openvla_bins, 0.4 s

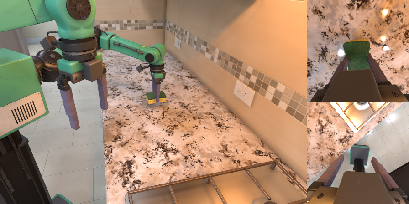R -147 27 458, -2 85 52, -51 44 -74, 80. L 13 -29 998, -2 85 52, 26 51 -82, 50. Camera 562, 2 -85 -52

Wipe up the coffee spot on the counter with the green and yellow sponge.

128 128 128 128 128 128 255 129 139 161 127 126 128 153
